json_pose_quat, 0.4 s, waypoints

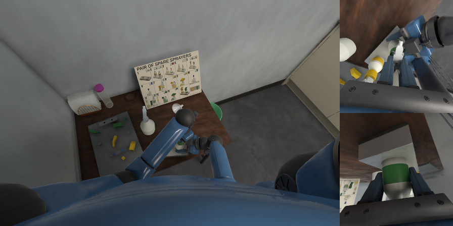R 365 -86 69, 19 74 -64, -97 25 0, 56. L 364 -90 203, -1 1 -100, -84 -54 0, 17. Base. Camera 93 -7 991, 47 -5 -88, -10 -100 0
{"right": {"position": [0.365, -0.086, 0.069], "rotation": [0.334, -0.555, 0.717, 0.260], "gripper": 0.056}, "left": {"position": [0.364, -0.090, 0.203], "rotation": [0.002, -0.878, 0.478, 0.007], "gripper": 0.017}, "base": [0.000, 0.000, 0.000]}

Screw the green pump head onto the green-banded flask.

{"right": {"position": [0.365, -0.086, 0.068], "rotation": [0.334, -0.554, 0.717, 0.259], "gripper": 0.046}, "left": {"position": [0.364, -0.089, 0.204], "rotation": [0.001, -0.878, 0.478, 0.010], "gripper": 0.000}}
